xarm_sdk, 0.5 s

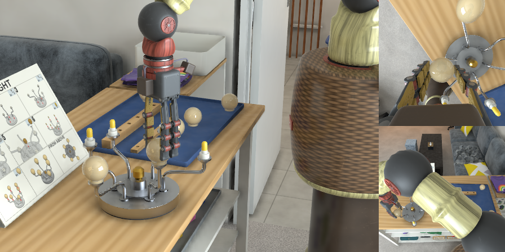R 543 383 1052, 0 0 -100, 68 -73 0, 55. Base. Camera 436 1673 1602, 3 -93 -36, -100 -3 0
arm.set_servo_cartesian([542.8, 382.8, 1052.3, 180.0, -0.2, 43.1])
arm.set_gripper_position(352)
base.move(0.0, 0.0, 0.0)

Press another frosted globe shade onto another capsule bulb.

arm.set_servo_cartesian([541.2, 380.5, 1040.8, 180.0, 0.1, 43.1])
arm.set_gripper_position(289)
base.move(0.1, 0.0, 0.0)
